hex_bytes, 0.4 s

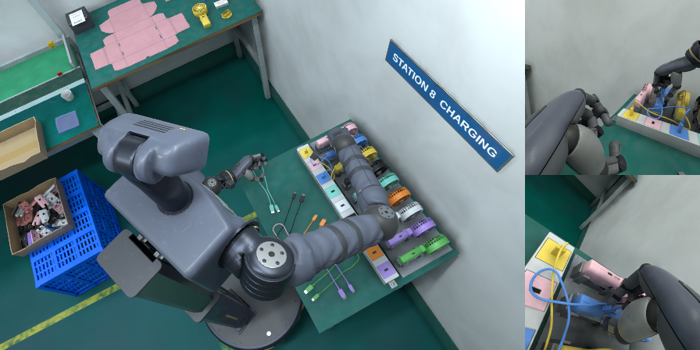R 134 1136 676, 18 98 5, -24 -1 97, 4, tips 15 33 124, 16 61 125, 6 44 71, -10 40 63, -22 40 57. L -136 1116 590, 78 62 2, -25 34 -91, 11, tips 17 -29 107, 17 -66 108, 7 -43 74, -10 -40 66, -21 -40 60. Base. Camera 1224, -12 88 45, 99 14 0

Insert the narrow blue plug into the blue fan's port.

8576F967780A80083AE137FE8088008007FD8038008008008017FE811801800821800800800800800800E32800800800800800800800800800800800800800800800800800800
